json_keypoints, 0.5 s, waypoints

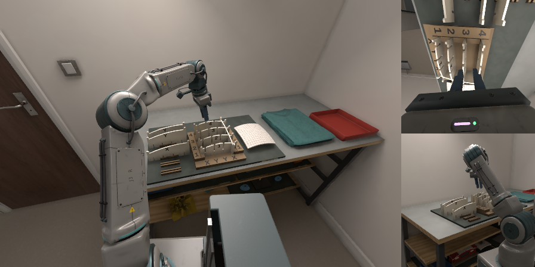R -131 -565 182, -20 2 -98, 32 -94 -9, 22. Base. Head -93 39. Camera -80 64 592, -3 -77 -63, -100 5 0
{"arm": {"points": [-106.2, -568.0, 299.6, -137.3, -545.3, 184.0, -124.0, -585.1, 180.3]}, "base": [0.0, 0.0, 0.000], "head": [-1.616, 0.686]}

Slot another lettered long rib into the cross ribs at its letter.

{"arm": {"points": [39.6, -552.8, 282.7, -16.6, -541.7, 175.1, -7.5, -582.8, 174.4]}, "base": [-0.1, 0.0, -0.001]}
